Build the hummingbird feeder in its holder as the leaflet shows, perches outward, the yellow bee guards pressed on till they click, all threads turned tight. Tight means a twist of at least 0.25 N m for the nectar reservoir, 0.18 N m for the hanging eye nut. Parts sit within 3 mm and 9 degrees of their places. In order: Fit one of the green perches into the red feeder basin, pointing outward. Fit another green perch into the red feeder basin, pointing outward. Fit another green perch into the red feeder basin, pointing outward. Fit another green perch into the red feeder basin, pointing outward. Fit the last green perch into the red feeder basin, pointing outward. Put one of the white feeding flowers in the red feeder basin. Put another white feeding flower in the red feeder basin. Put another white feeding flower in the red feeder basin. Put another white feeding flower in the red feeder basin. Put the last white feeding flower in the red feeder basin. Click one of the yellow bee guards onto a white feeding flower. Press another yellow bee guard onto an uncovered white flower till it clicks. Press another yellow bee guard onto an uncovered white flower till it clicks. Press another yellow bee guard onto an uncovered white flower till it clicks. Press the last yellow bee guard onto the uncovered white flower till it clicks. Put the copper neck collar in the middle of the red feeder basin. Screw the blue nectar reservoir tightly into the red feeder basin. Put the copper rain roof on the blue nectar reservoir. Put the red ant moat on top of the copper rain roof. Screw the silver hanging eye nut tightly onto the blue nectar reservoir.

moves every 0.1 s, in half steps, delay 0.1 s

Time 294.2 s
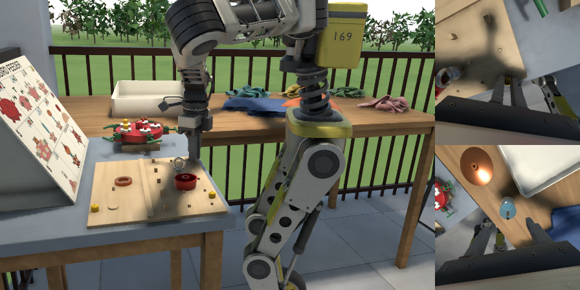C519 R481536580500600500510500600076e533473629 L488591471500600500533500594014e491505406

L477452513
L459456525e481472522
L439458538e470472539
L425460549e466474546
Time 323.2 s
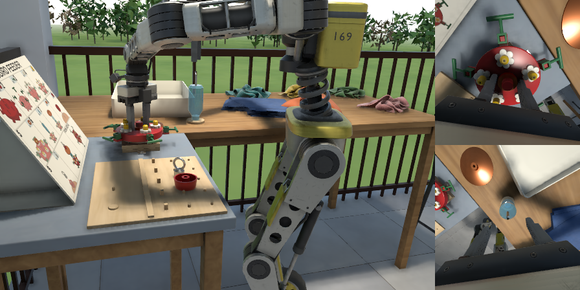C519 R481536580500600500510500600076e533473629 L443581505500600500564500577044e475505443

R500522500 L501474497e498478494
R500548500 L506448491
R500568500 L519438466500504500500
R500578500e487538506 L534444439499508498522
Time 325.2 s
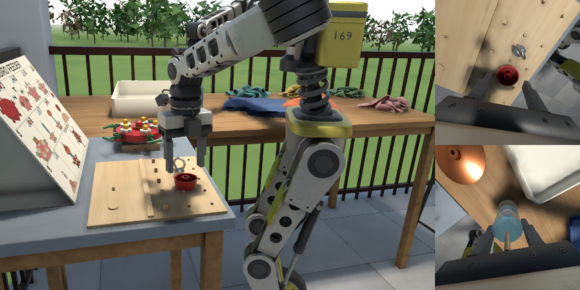C519 R482565580500600500510500600057e528486630 L485583431501600500586500551066e528498381

hold
hold
R500476500
R499450498
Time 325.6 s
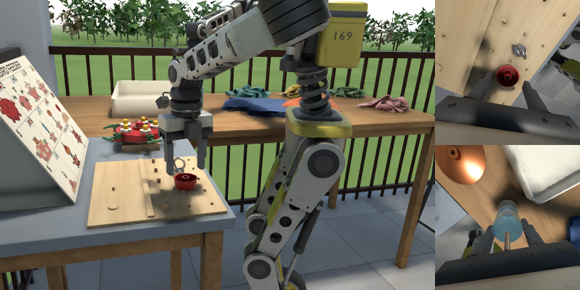C519 R482565580501600500510500600057e528486630 L485583431500600500586500551066e527499381

R495430492500498500500 L500500500
R490424481500494500500
R478436455500488500500
R463456429500482500500e435466456
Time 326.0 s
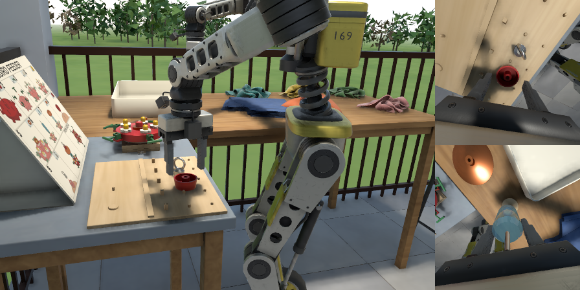C519 R480550577500600500507500600057e529482630 L485583431500600500586500551066e527499381

R452472409500476500500e418462437
R448480400500472500500
R447484394500472500500
R446484392498472501500
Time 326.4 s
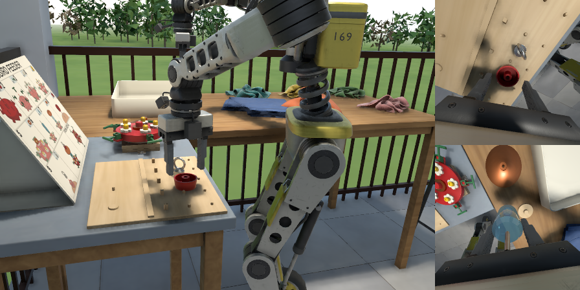C519 R470544557501600500488500599057e512475617 L485583431500600500586500551066e528499381

R444484393498472501500
R445484395499472503500
R445484395499472503500e447496398
R445484395498472501500
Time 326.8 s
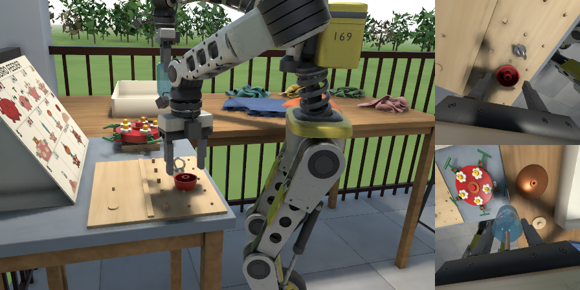C519 R458541534500600500468500595057e497474597 L485583431500600500586500551066e528499381

R447484398500472500500
R451488403500474500500
R455502417499478503500
R465520437499482503500
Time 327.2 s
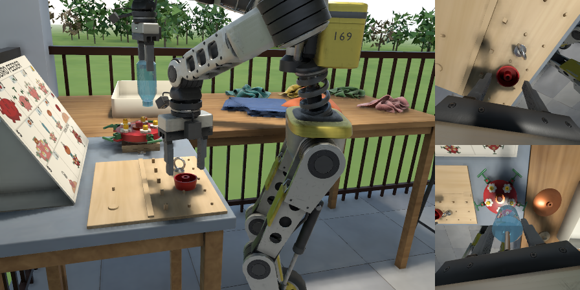C519 R447538512501600500449501586057e488476573 L485583431500600500586500551066e527499381

R477534465499488503500
R490540488
R496528501
hold
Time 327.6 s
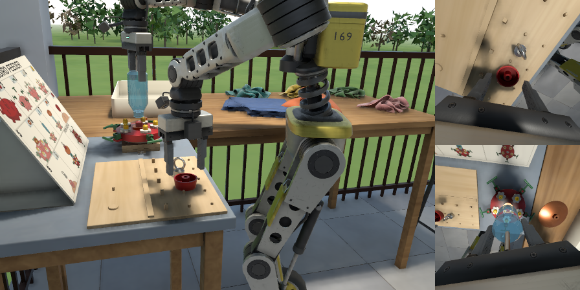C519 R444545505500600500443500582057e486482562 L485583431500600500586500551066e528499381

hold
R500500500
R500502500
R500508500
R501516502
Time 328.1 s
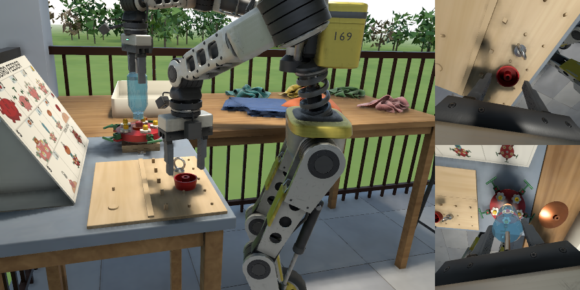C519 R443546505500600500444500583057e486482563 L485583431500600500586500551066e528499381

R503522501
R500520500
R500512500
hold
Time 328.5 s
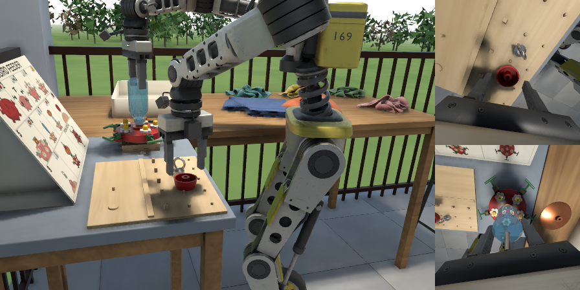C519 R443550505500600499444501583057e486484563 L485583431500600500586500551066e528499381

hold
R500504500500544500500
R500504500500590500500e501488494
R500504500500608500500
R500504500500610500500
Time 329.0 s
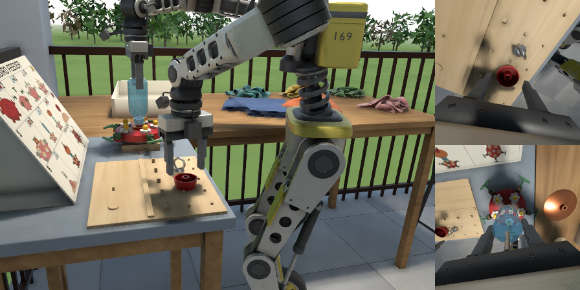C519 R443550505500600499473501596057e486483562 L485583431500600500586500551066e528499381

R500504500500610500500
R500504500500608500500
R500504500500608500500
R501504502500610500500e504484495
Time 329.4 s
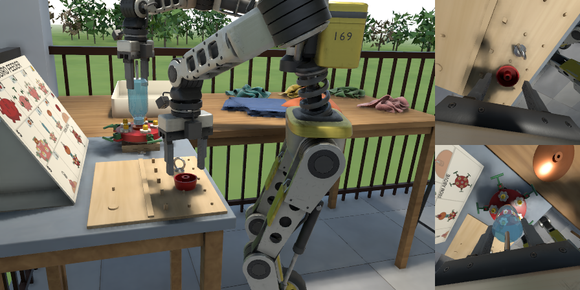C519 R443550505500600500550500586057e486481561 L485583431500600500586500551066e527499381

R501504502500610500500
R502504499500610500500
R502504499500610500500
R500504500499610498500
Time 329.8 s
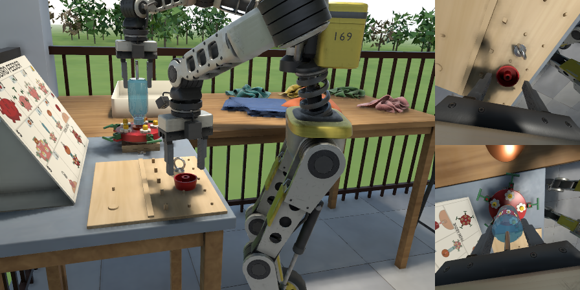C519 R443550505500600500597500523057e487478560 L485583431500600500586500551066e528499381

R500504500499610498500e505484489
R502504499500610500500
R503502501500608500500
R503502501500608500500
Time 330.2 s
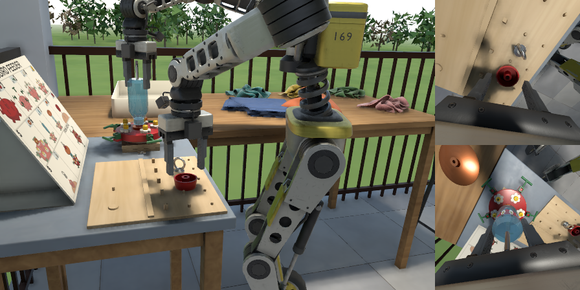C519 R443550505500600500583500445057e488475558 L485583431500600500586500551066e528499381

R500502500500610500500
R500502500500608500500
R500502500500608500500e501498497
R500502500498608501500
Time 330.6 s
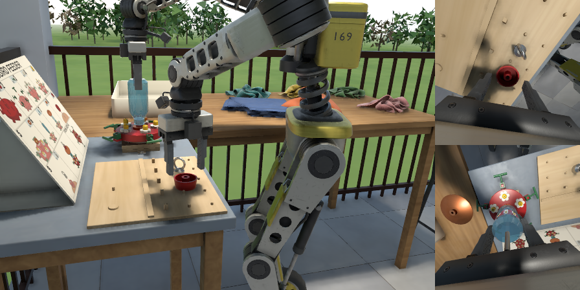C519 R443550505500600500518500402057e489473556 L485583431500600500586500551066e528499381

R500502500498608501500e499500503
R500502500500608500500
R500502500500610500500e499504503
R500502500500610500500
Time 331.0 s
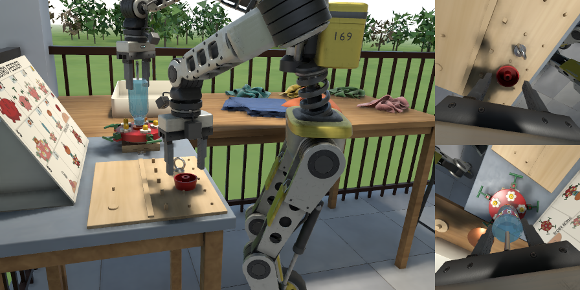C519 R444550505500600500441500419057e489472556 L485583431500600500586500551066e528499381

R500502500498608501500e498502504
R499502498500608500500
R499502498500608500500
R500502500500600500500
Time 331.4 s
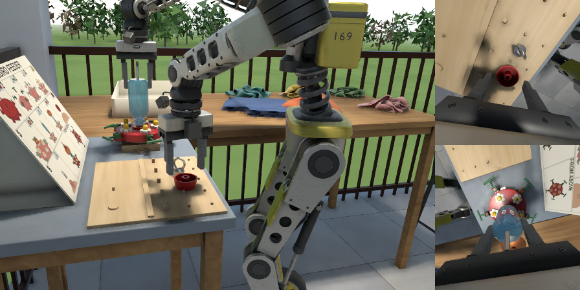C519 R444550505501600500401501488057e489472556 L485583431500600500586500551066e528499381

R500500500498564501500
hold
hold
R499500498500500500500
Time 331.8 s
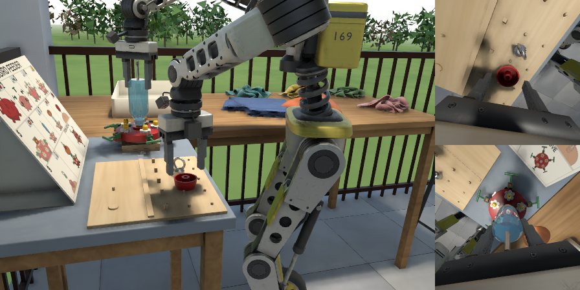C519 R444550505500600500406500535057e490470554 L485583431500600500586500551066e527499381

hold
R500500500
R500502500500500500513
hold
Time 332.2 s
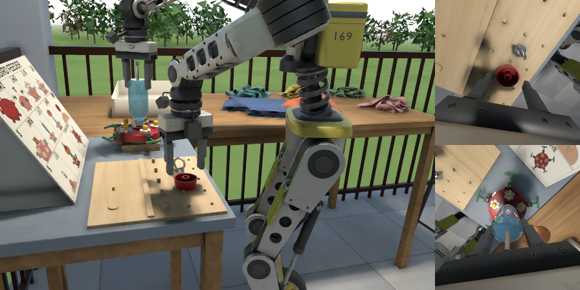C519 R444550505501600500406501535057e490471554 L485583431500600500586500551066e527499381

hold
hold
R498500501501492502500
R498500501500454500500
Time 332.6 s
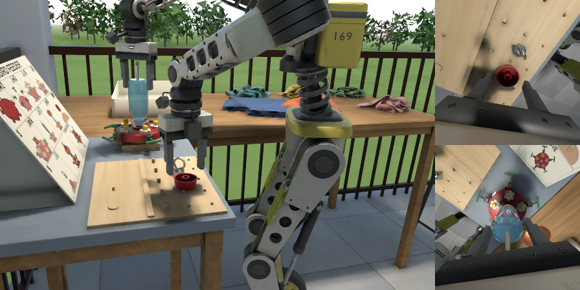C519 R444551505501600500406501535070e490471554 L485583431500600500586500551066e528499381

R500498500500414500500
R500500500500394500500
R500500500500390500500
R500500500500390500500
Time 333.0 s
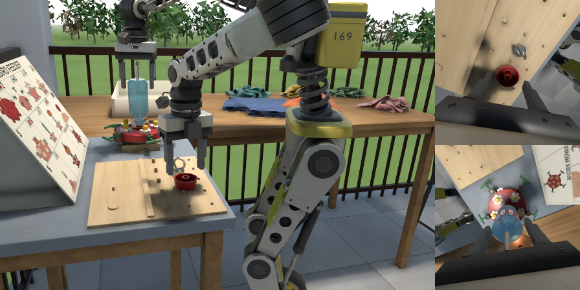C519 R444550505500600500402500482070e489473556 L485583431500600500586500551066e528499381

R500500500500390500500
R500500500500390500500
R500500500500390500500
R500500500500390500500
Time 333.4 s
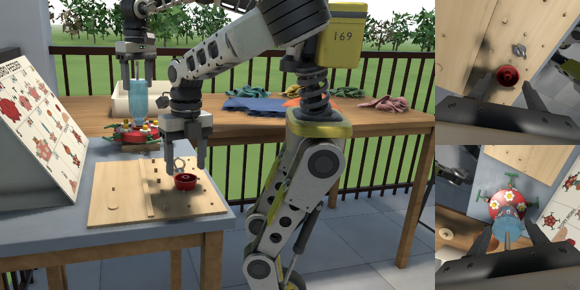C519 R444550505500600500446500416070e488476559 L485583431500600500586500551066e528499381

R500502500500390500500
R500500500500390500500
R500500500500390500500
R500500500500390500500
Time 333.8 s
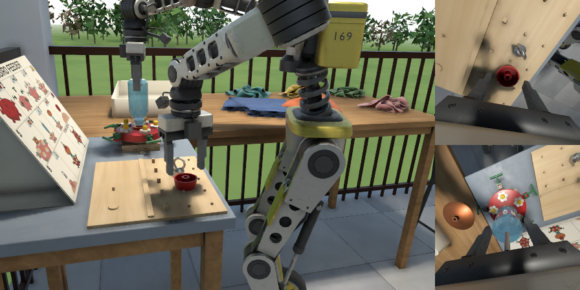C519 R444550505500600500525500403070e487480560 L485583431500600500586500551066e528499381

R500502500500390500500
R500500500500390500500e499506503
R500500500500390500500
R500500500500390500500
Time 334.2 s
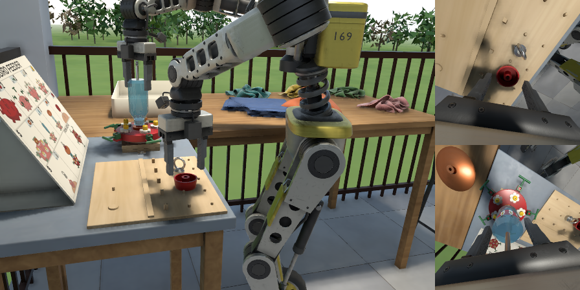C519 R443550505500600500588500453070e486482561 L485583431500600500586500551066e528499381

R500500500500390500500
R500500500500392500500
R500500500500390500500
R500500500500390500500
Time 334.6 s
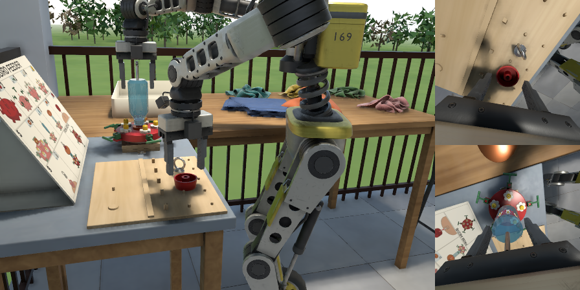C519 R443550505500600500595500532070e486484562 L485583431500600500586500551066e528499381

R500502500500390500500
R500500500500390500500
R500500500500390500500
R502500499500390500500e499500498
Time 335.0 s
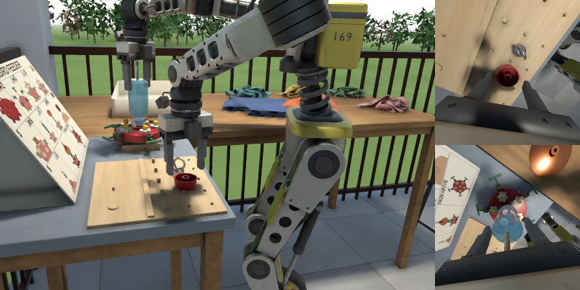C519 R443550505500600499540501591070e486487563 L485583431500600500586500551066e528499381

R500500500500390500500
R500500500501390502500
R500502500501398502500
R500500500502436499500
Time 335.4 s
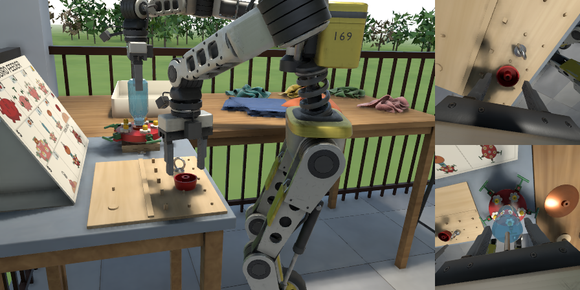C519 R444550505500600499460501592070e485488563 L485583431500600500586500551066e527499381

hold
R500500500500496500500
R500500500
R500500500500500500480
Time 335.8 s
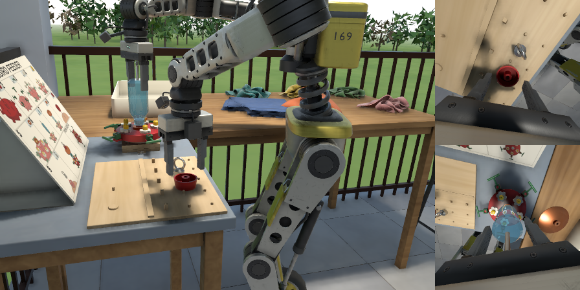C519 R444550505500600500436500577070e485488563 L485583431500600500586500551066e527499381

hold
hold
hold
R500500500500526500500
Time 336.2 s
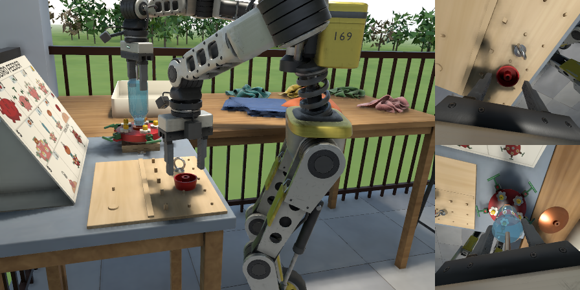C519 R444550505500600500436500577057e485488563 L485583431500600500586500551066e528499381

R500500500500570500500
R500500500500600500500
R500500500500610500500
R500500500500612500500
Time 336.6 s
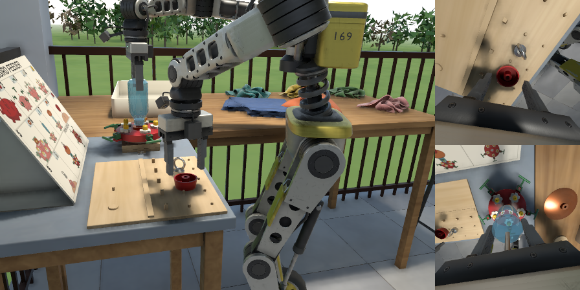C519 R444550505500600500475500597057e485488563 L485583431500600500586500551066e528499381

R500500500500612500500
R500500500500612500500e503484498
R500500500500612500500
R500500500500612500500
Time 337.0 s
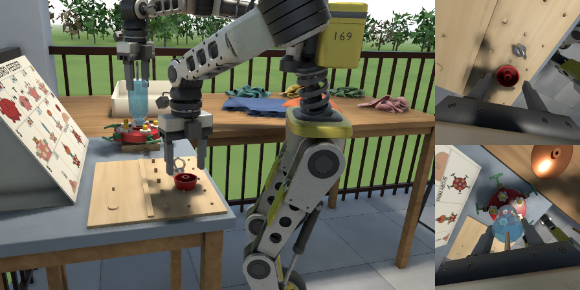C519 R444551505500600500555500584057e486486562 L485583431500600500586500551066e528499381

R500500500500612500500
R500500500500612500500
R500500500500612500500
R500500500500612500500
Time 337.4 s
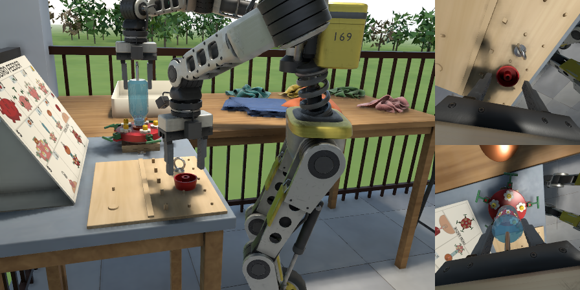C519 R444551505501600500599500515057e486484562 L485583431500600500586500551066e528499381

R500500500500612500500
R500500500500612500500
R500500500500612500500
R500500500500612500500
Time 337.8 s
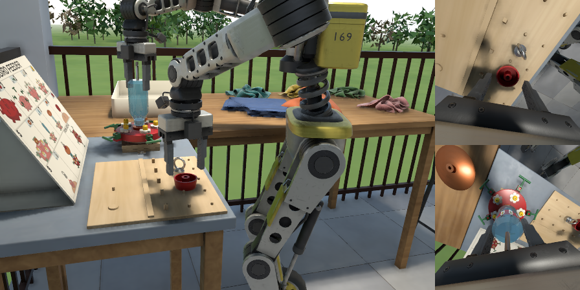C519 R444551505500600500578499437057e486482561 L485583431500600500586500551066e528499381

R500500500500612500500e504480492
R500500500500612500500
R500500500500612500500
R500500500500612500500
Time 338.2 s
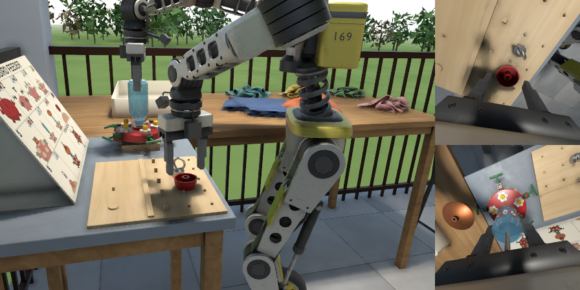C519 R444551505500600500505500400057e487479560 L485583431500600500586500551066e528499381

R500500500500612500500
R500500500500612500500
R500500500500612500500
R500500500500612500500
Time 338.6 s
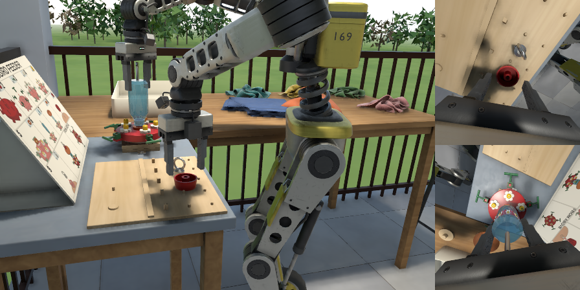C519 R444551505500600500429500429057e488476558 L485583431500600500586500551066e528499381

R500500500500612500500
R500500500500612500500
R500500500500612500500
R500500500500588500500
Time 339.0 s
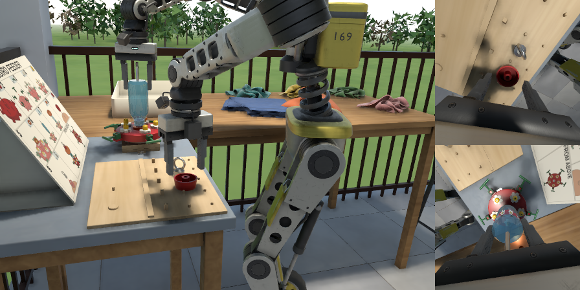C519 R444551505500600500400500506057e489473556 L485583431500600500586500551066e528499381

R500500500500544500500
hold
hold
R500500500500498500513
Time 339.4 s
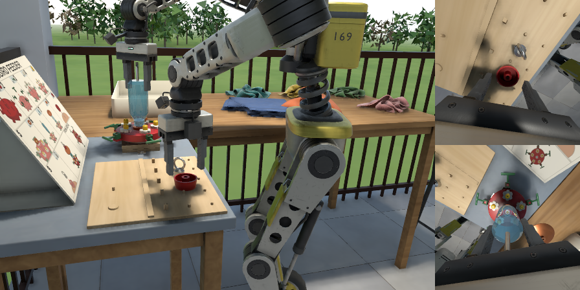C519 R444551505500600500410500544057e489472555 L485583431500600500586500551066e528499381

hold
hold
hold
R500500500500492500500
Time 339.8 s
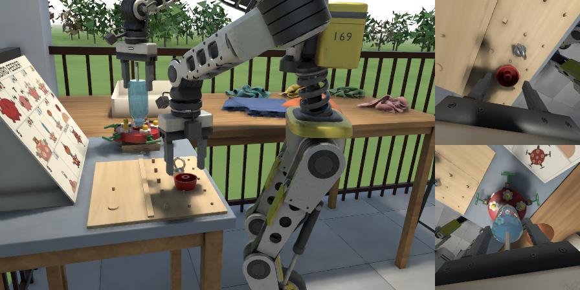C519 R444551505500600500410500544070e489472555 L485583431500600500586500551066e528499381

R500500500500454500500
R500500500500412500500
R500500500500392500500
R500500500500390500500e496510508
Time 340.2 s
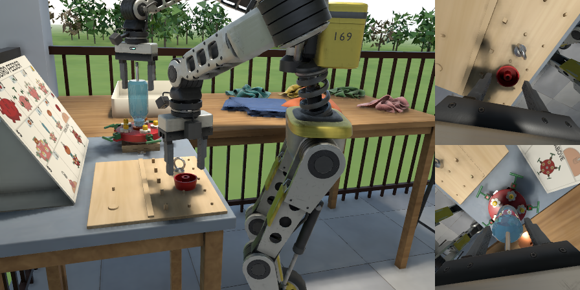C519 R444551505500600500401500511070e489473556 L485583431500600500586500551066e528499381

R500500500500388500500
R500500500500388500500
R500502500500388500500
R498500501500388500500
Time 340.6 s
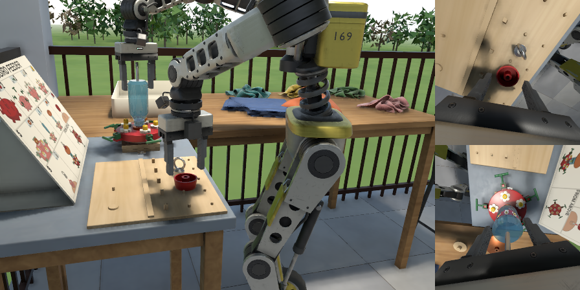C519 R444551505500600500425500434070e488476558 L485583431500600500586500551066e528499381

R500500500500388500500
R500500500500390500500
R500500500500388500500
R500500500500388500500
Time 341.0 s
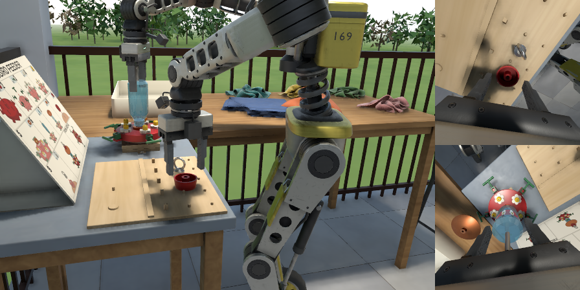C519 R444551505500600500498500400070e487479560 L485583431500600500586500551066e528499381

R500500500500388500500
R500502500500388500500
R500500500500388500500
R500500500500390500500e499504503
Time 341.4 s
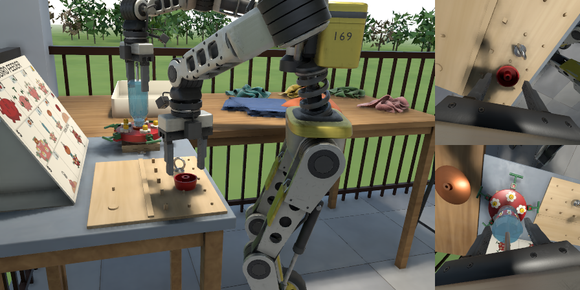C519 R444551505500600500573500432070e486483561 L485583431500600500586500551066e528499381

R500500500500388500500
R500500500500388500500
R500500500500388500500
R500500500500388500500
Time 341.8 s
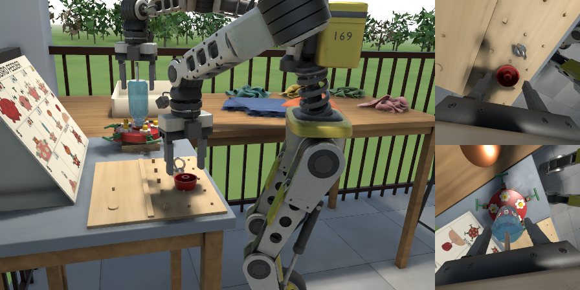C519 R444551505500600500600500509070e486484562 L485583431500600500586500551066e527499381

R500500500500388500500
R500500500500388500500
R500500500500388500500
R500500500500388500500
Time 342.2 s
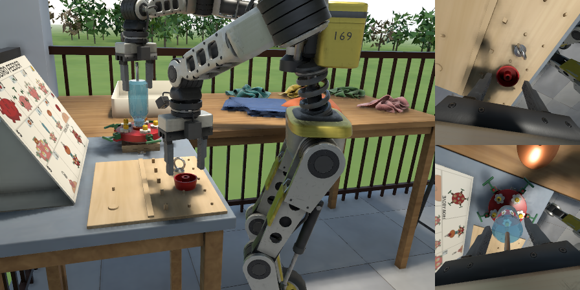C519 R443551505500600500560500580070e486486563 L485583431500600500586500551066e527499381

R500502500500390500500
R500500500500390500500
R500500500502388499500
R500500500500396500500
